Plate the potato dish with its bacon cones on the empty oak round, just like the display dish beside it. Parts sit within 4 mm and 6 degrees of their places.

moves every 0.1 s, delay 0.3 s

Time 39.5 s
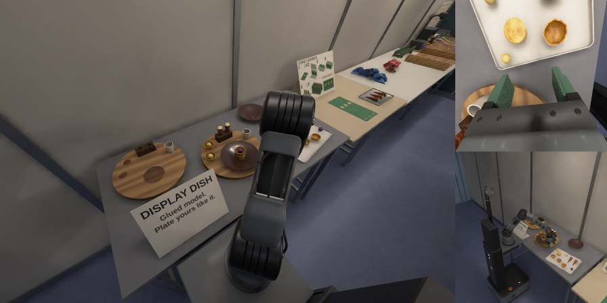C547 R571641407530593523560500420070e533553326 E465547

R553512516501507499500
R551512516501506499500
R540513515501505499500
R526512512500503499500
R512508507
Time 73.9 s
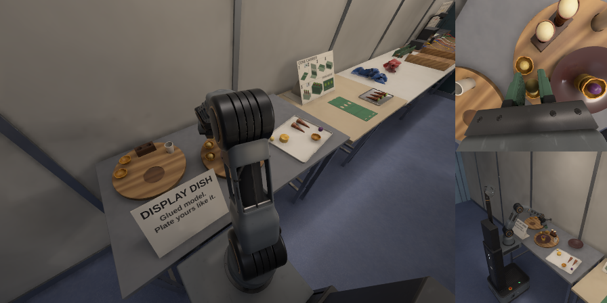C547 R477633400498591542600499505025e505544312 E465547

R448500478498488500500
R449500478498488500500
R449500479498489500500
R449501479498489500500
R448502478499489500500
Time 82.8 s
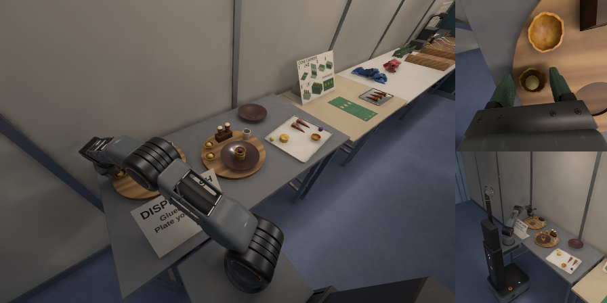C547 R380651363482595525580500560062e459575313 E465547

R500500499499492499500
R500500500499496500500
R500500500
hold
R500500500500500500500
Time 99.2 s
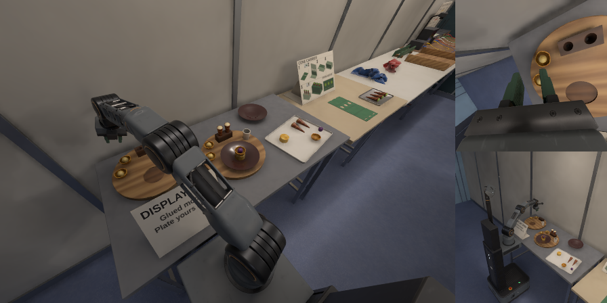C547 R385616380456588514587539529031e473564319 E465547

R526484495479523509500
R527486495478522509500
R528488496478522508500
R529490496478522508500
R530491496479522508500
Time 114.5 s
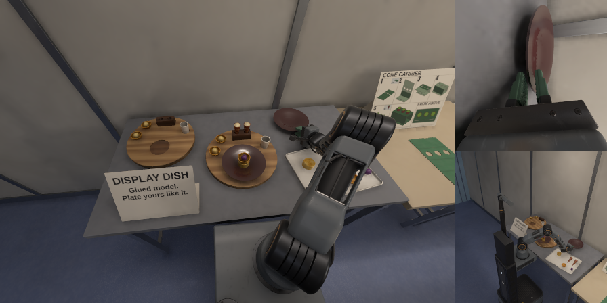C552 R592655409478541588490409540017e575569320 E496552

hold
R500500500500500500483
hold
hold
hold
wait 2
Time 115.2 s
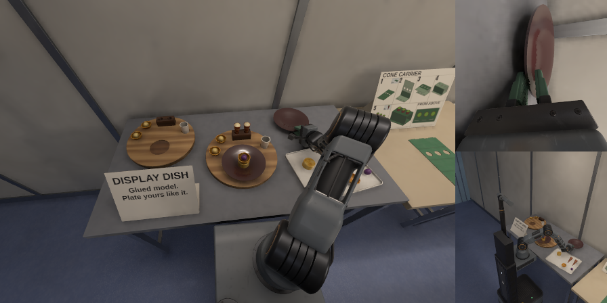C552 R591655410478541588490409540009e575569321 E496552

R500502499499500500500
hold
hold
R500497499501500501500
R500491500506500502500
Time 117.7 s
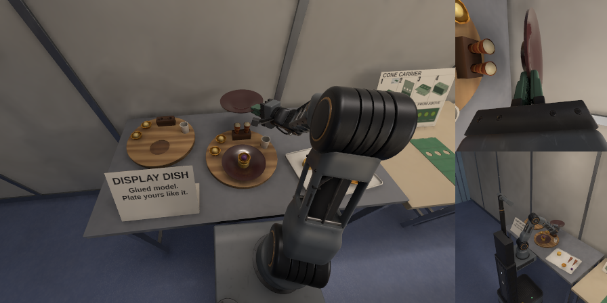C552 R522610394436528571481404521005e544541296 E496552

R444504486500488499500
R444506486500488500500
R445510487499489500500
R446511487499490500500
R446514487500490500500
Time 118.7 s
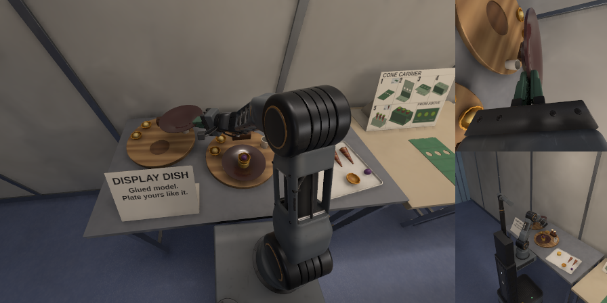C552 R463619380414535538469406514005e526545302 E496552

R470528493500495500500
R483524496500497501500
R494514499
R498505499
R500499500
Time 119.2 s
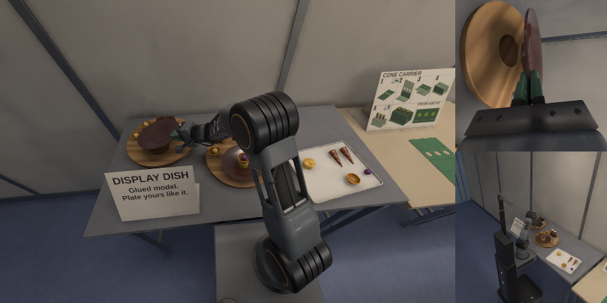C552 R442633374411536527466407511005e515554311 E496552

hold
hold
hold
R497505500501500502500
R494512500502500503500
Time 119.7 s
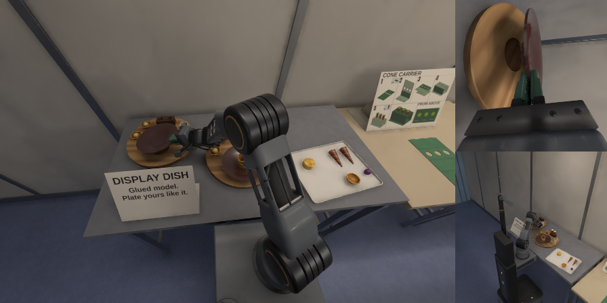C552 R441635374411536527466407511005e514555311 E496552

R493517500502500503500
R495517501
R497514500
R498510500
R498507500
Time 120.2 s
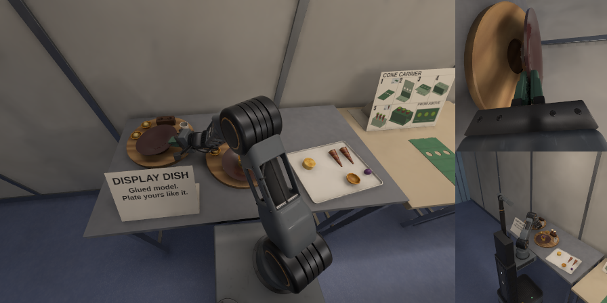C552 R438641374410533527468406509005e511560315 E496552

R498506501
R498503501
R499500500501499502500
R500500500
R501500500500500501500
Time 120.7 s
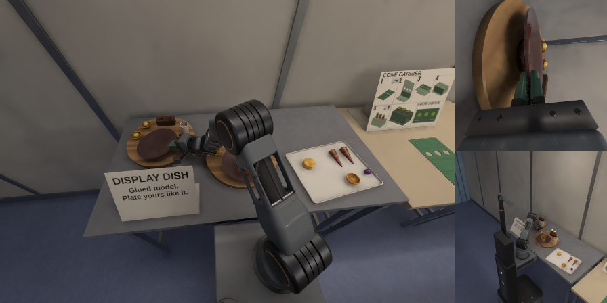C552 R437646375410533527468406509005e509563317 E496552

hold
R500499500
R500500500500500500514
R500499500500500500509
hold
hold
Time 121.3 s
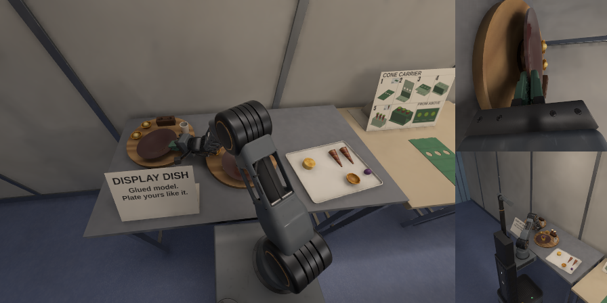C552 R437646375409532527469405509005e509563317 E496552

hold
hold
R500501500
R500501501499500497500
R500502502498500495500
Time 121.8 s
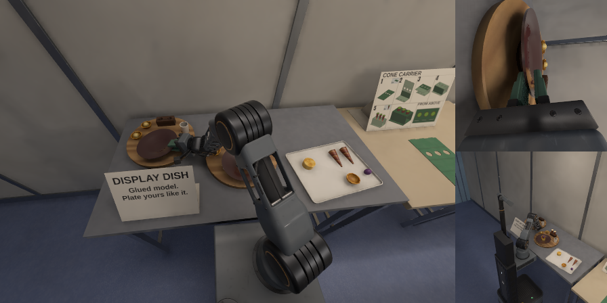C552 R437646375409532527469405509014e509563317 E496552

R500504501499500495500
R501505500499500495500
R501506500499500495500
R502505500499500496500
R502505500499500496500
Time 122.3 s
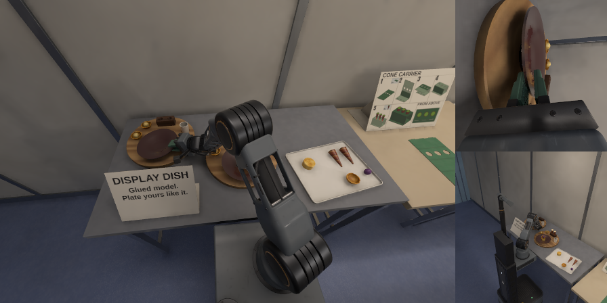C552 R437648375412538526463408510014e509562317 E496552

R502504500499500497500
R502503499499500498500
R503503499
hold
hold
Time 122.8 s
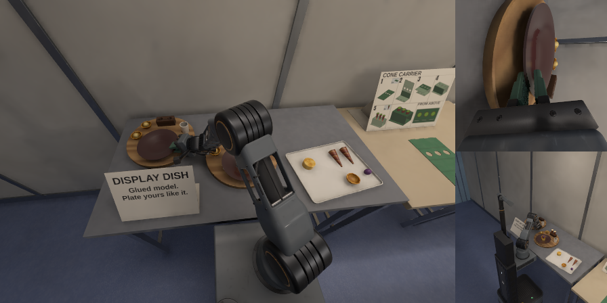C552 R438650375414545525457411512014e509562317 E496552

hold
R510495497
R521488493500499500500
R532480490499495499500
R539475489498490497540
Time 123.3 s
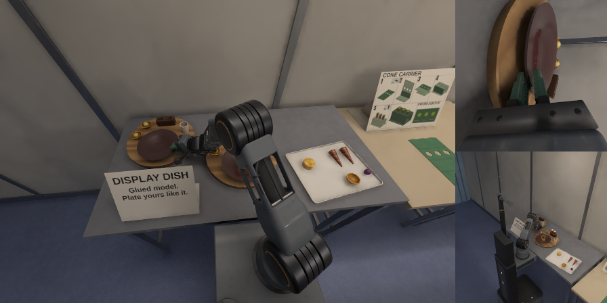C552 R439651374415546525456411513014e510561316 E496552

R545475489496485494540
R549478488496480492540
R552482489496476490540
R554485489496474489540
R555487488496472488540
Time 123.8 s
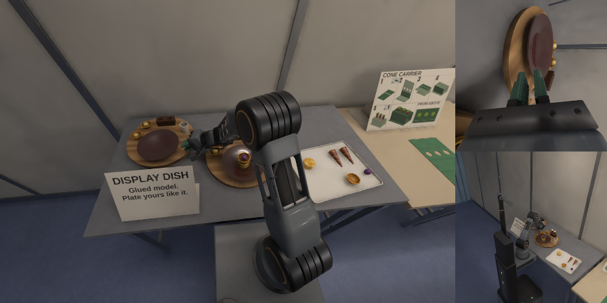C552 R459639369415551509449414508014e524551311 E496552

R556489488497471487500
R556492490499470486500
R555493491501469486500
R553495492502469486500
R552496493504470487500
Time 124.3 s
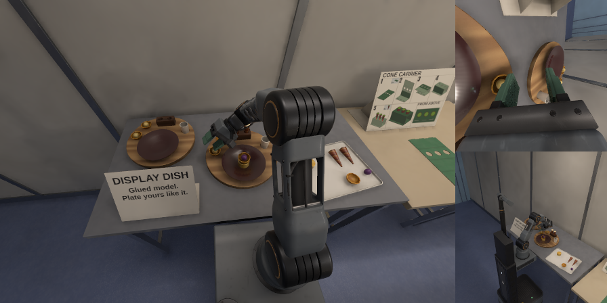C552 R488632363433567468435426483059e533550311 E496552

R552498494505470487500
R552498494506470488500
R552500495507469489500
R552501496509469490500
R552502497510470490500
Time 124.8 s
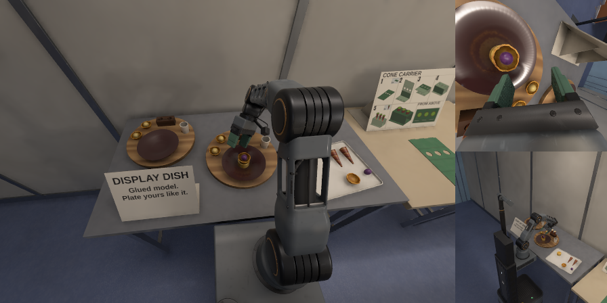C552 R515629359475581448440444442068e536549311 E496552

R552503498511470491500
R553505499511470493500
R554507499512470494500
R555509499513470496500
R555511500513470497500
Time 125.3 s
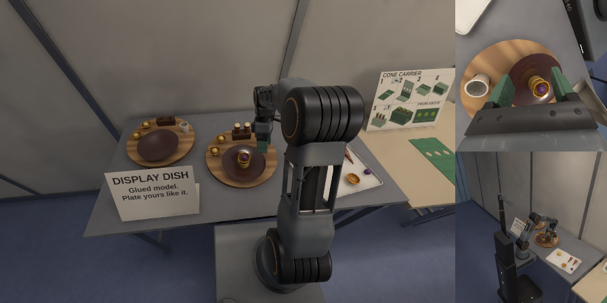C552 R543631357515591461474465410068e539544302 E496552

R555513500513471498500
R554516500512473499500
R552520500511476501500
R547523500509479501500
R535524500507484501500
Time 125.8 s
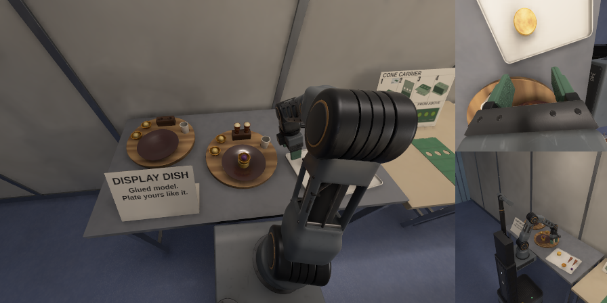C552 R572637357532595495524487404068e546539292 E496552

R522521501505490500500
R510513501502495500500
hold
R501500500
hold
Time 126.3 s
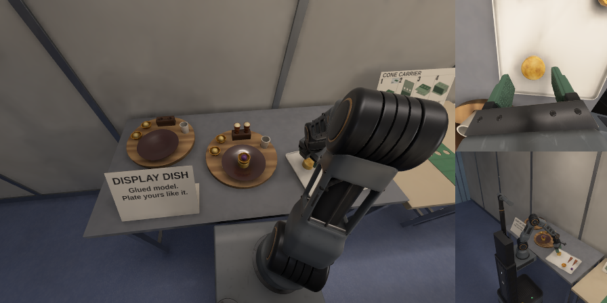C552 R590648357528595516551500414068e553541294 E496552

hold
hold
R501506500
R502512500
R503514500
R503513501
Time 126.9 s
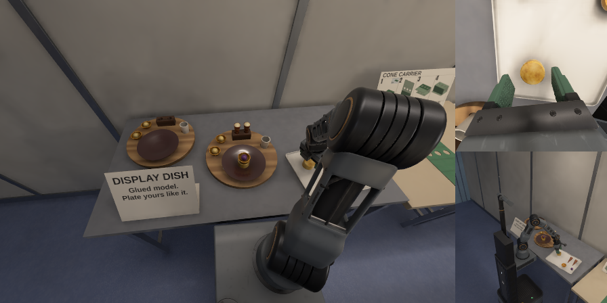C552 R591648357528595516551500414068e553541295 E496552

R503511501
R502509501
R501505501
hold
hold
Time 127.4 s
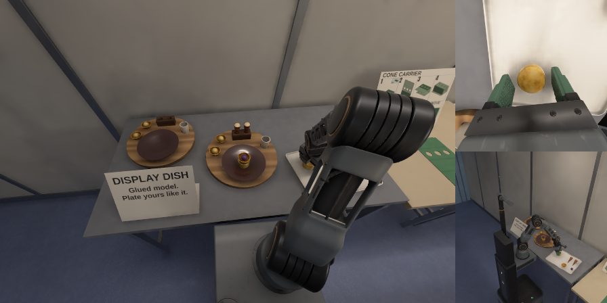C552 R592655357528595516551500414068e556544300 E496552

hold
R500500500500500500479
hold
hold
hold
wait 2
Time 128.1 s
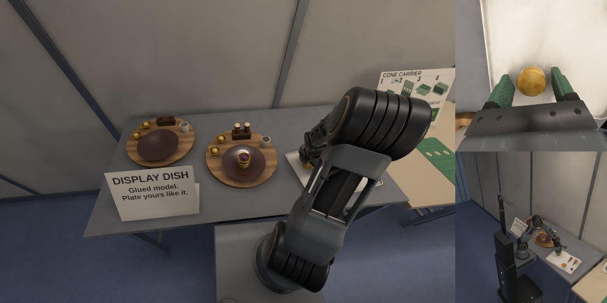C552 R592656358528595516551500414059e556544300 E496552

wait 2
R500489500
R498477501
R488468506
R475467511
R463472514
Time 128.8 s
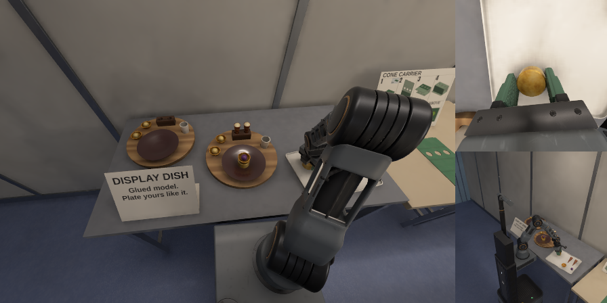C552 R592653358528595516551500414049e555543297 E496552

R455479514
R450485515
R448489515
R447491513
R447492512500498501500
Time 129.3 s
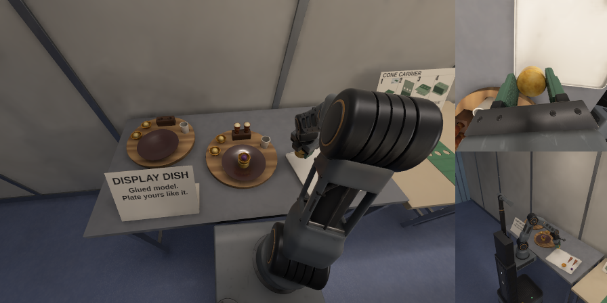C552 R575639364528595516551500414049e545539291 E496552

R447494512500495501500
R447496512500491500500
R446496512500488500500
R445496510500486500500
R445497509500485501500
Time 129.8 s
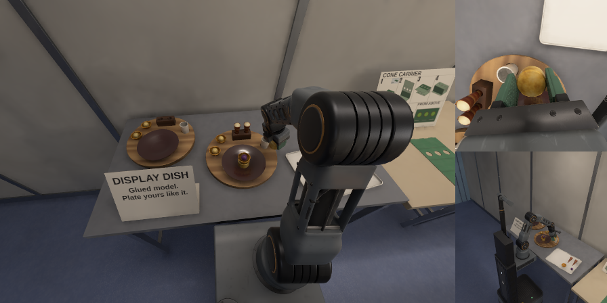C552 R547634371527595518556500417049e538539293 E496552

R445498509500483501500
R445498509500482501500
R445499507500481500500
R446500506500481500500
R447500506500481501500
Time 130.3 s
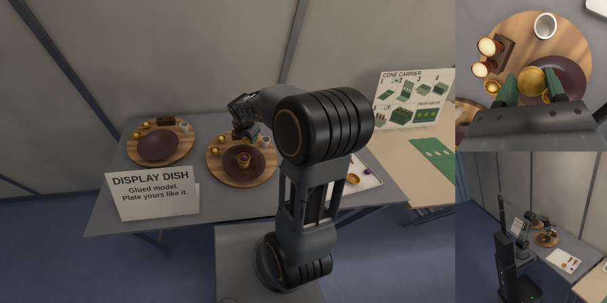C552 R518632376521595524576499435049e529541296 E496552

R448500505500481501500
R449500504500481500500
R449500503500481500500
R448501502500481501500
R447502502500481501500
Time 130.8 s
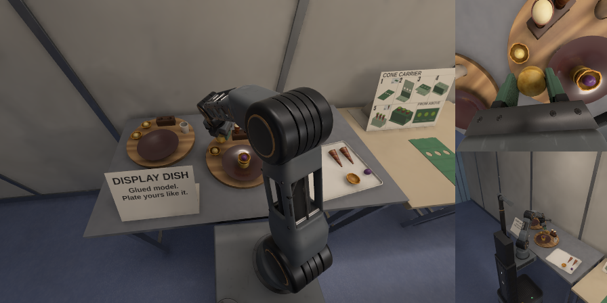C552 R489632378512595530594499465049e520545299 E496552

R446502501500481500500
R445503500500481500500
R445503499500482501500
R445504498500483501500
R445505498501484500500
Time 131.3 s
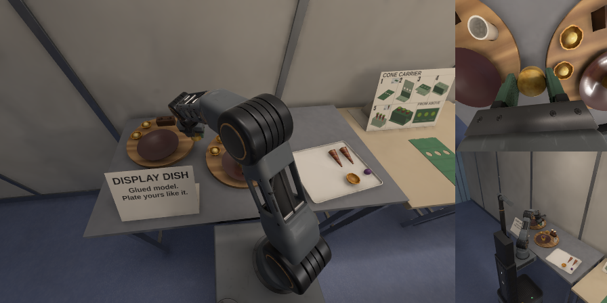C552 R461632379502595532600499499049e508552304 E496552

R446507496501486500500
R449508495500488501500
R460510495500491501500
R473510495500494501500
R487507497
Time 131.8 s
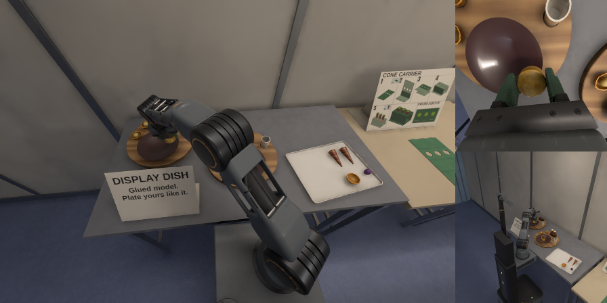C552 R432634377493595531596499527049e494565307 E496552

hold
R500500501
hold
hold
hold
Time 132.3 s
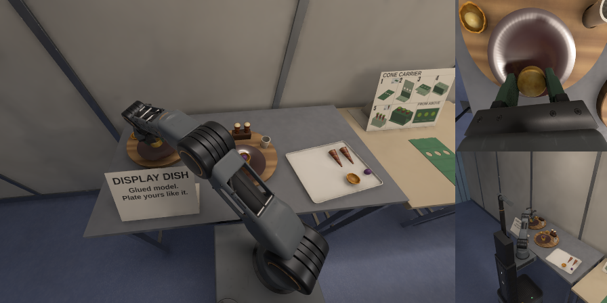C552 R422638376489595530594500534049e490570308 E496552

R498506506
R496512511
R495519514501500500500
R496521512
R498518507
R499513503
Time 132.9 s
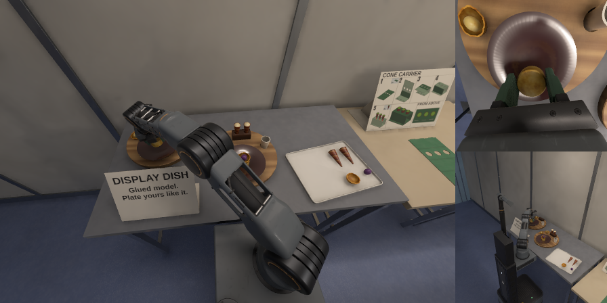C552 R421641379489595530594500534049e488576311 E496552

R500509501
R500508501
R500506500
R500502500
hold
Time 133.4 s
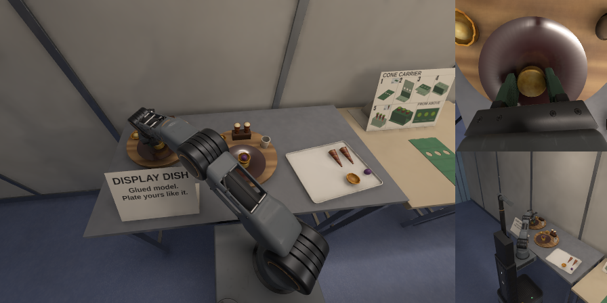C552 R420649382489594531594499534049e487580313 E496552

hold
R500501500500500500510
hold
hold
hold
hold
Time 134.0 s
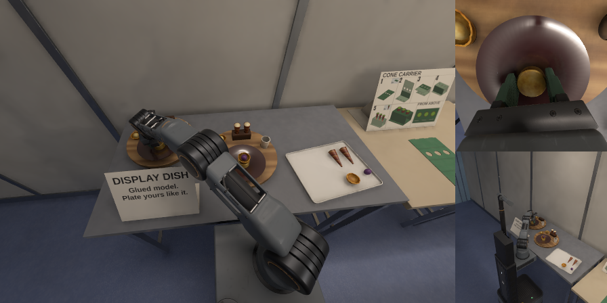C552 R420650382489594531594499534052e486581313 E496552

hold
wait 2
R501488499
R503476498
R513467498500502500500
R525467499500504500503
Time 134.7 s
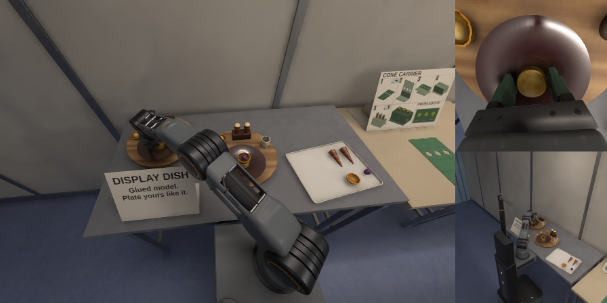C552 R420649381489594531594499534059e487580312 E496552

R540475499500506500500
R551486498500509500500
R556493498499510500500
R556496497499511500500
R557498497500512500500
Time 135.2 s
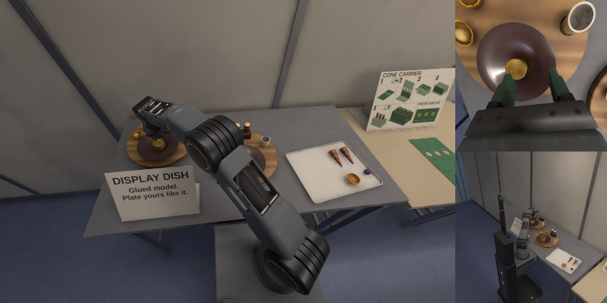C552 R436635381492594532597500526062e497563308 E496552

R557499496500513499500
R557500495500514499500
R557501495500515500500
R557501495500516500500
R557501494500516499500
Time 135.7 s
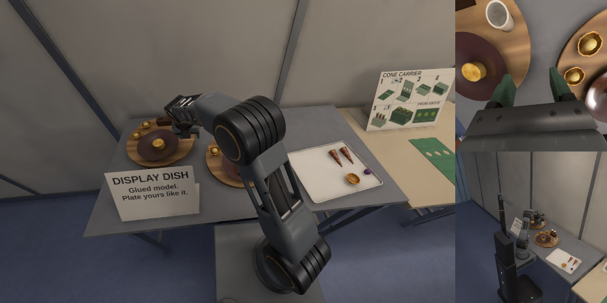C552 R466634379499594533600500504062e513549302 E496552

R557501493499516499500
R557502493500516500500
R557502493500517500500
R557502492500518499500
R557503491500518499500
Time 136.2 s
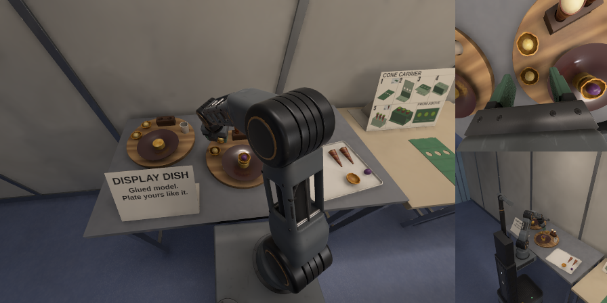C552 R497635375508594532597501475062e525542296 E496552

R557503490500518499500
R557503490500518499500
R556503490500518500500
R556504489500518500500
R556504488499518499500
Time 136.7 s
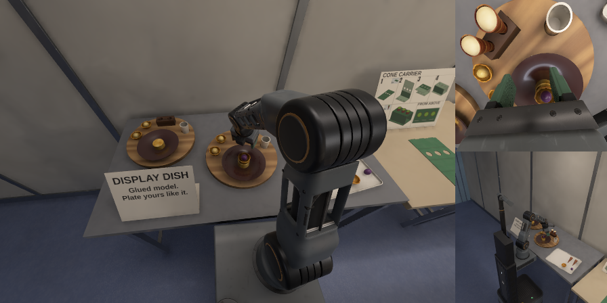C552 R527636370518594528583500445062e534539290 E496552

R556504488499517499500
R556504488500517499500
R556505487500517499500
R556505486500517499500
R556505486500517499500
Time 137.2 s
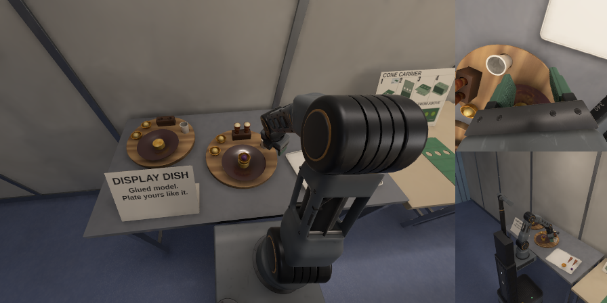C552 R557638363526594520562500421062e541538288 E496552

R555505485500516500500
R555506485500515500500
R555506485500515499500
R555507484500514499500
R555507484500513499500
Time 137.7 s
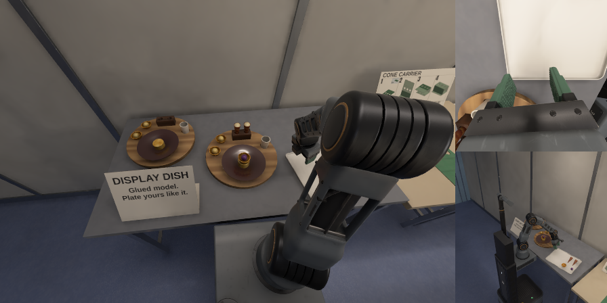C552 R586641355530594512536500407062e549539289 E496552

R555507483500512499500
R554508483500512499500
R553509482500511499500
R550511482500509499500
R540511485500507500500
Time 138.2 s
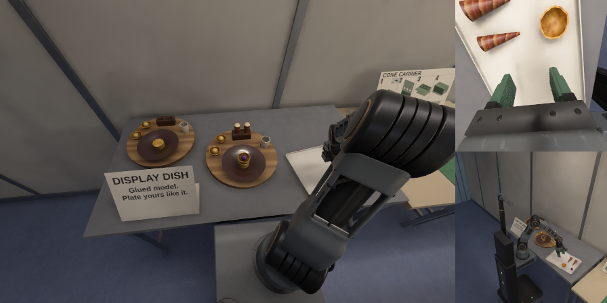C552 R614645346533594505513500401062e561542293 E496552

R527511489500505500500
R514507494
hold
hold
hold
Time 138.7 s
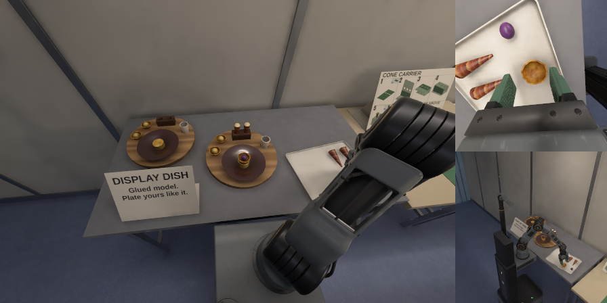C552 R632650339533594501501501400062e571547295 E496552

hold
R501505499
R502510498
R502512498
R502511499
R502510499
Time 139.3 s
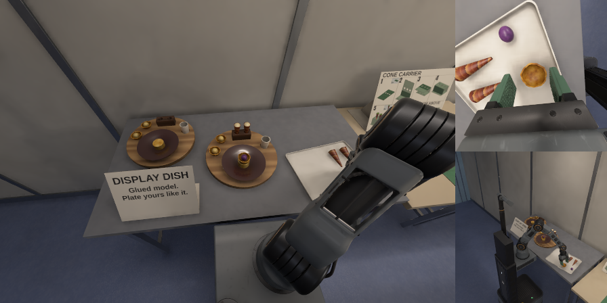C552 R633652339533594501501500400062e572548295 E496552

R503509500
R502505500
hold
hold
hold
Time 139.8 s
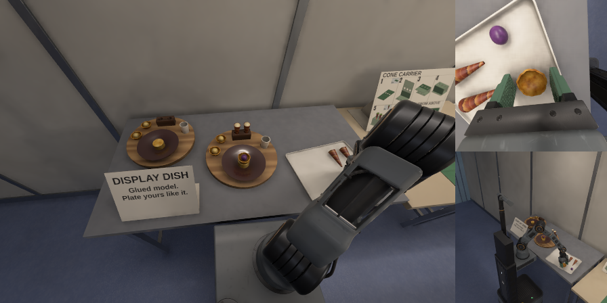C552 R634657338533594501501500400062e574550297 E496552

hold
R500500500500500500492
hold
hold
hold
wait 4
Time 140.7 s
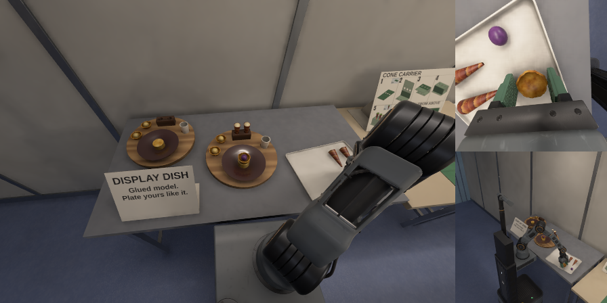C552 R634657338534594501501500400054e574550297 E496552

hold
R500500500500500500497
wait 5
R500488500
R498476500
R487467502500497500500
R474464505499494500500
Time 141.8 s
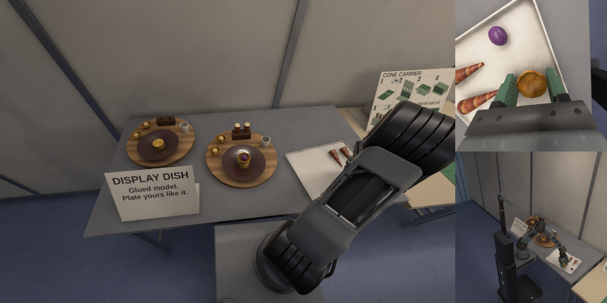C552 R634656338533594501501500400052e573549296 E496552

R461468508500492500500
R452476510500491500500
R448483510500490500500
R446486511500489500500
R445488511500488501500
